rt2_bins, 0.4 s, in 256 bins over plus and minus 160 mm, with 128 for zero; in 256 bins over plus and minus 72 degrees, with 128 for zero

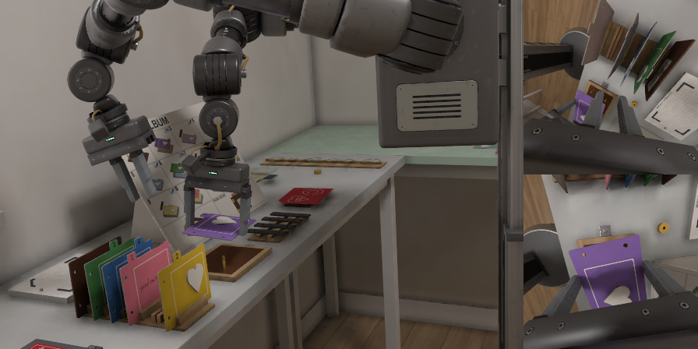R 461 19 92, 12 4 -99, 99 -10 11, 99. L 546 151 197, -28 -7 -96, 96 -3 -28, 24. Base. Camera 42 1255 499, 24 -94 -24, -97 -23 -8

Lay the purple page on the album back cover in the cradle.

0 129 121 106 126 138 118 34 133 146 112 133 110 112 200 128 128 128
